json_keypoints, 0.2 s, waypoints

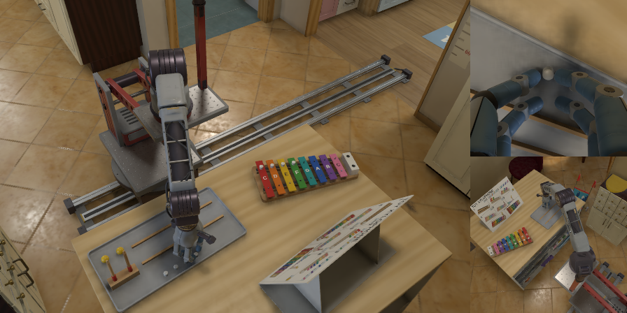R 906 -264 25, 1 0 -100, 49 -87 1, 15, tips 19 -16 146, 18 15 146, -18 15 146, -18 -15 146. Base. Camera 1509 -539 1204, -54 39 -75, 56 83 2
{"arm": {"points": [905.1, -263.6, 145.5, 897.9, -248.4, 25.4, 915.0, -278.7, 25.6], "thumb": [18.8, -16.2, 145.8], "index": [18.4, 14.7, 145.9], "middle": [-18.4, 14.9, 145.9], "ring": [-18.4, -14.8, 145.8]}, "base": [0.0, 0.0, 0.000]}

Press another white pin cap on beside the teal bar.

{"arm": {"points": [905.0, -263.5, 139.5, 896.9, -246.5, 19.3, 916.1, -280.6, 19.6], "thumb": [18.8, -17.7, 146.4], "index": [18.4, 16.5, 146.8], "middle": [-18.4, 17.1, 146.4], "ring": [-18.4, -17.8, 146.8]}}
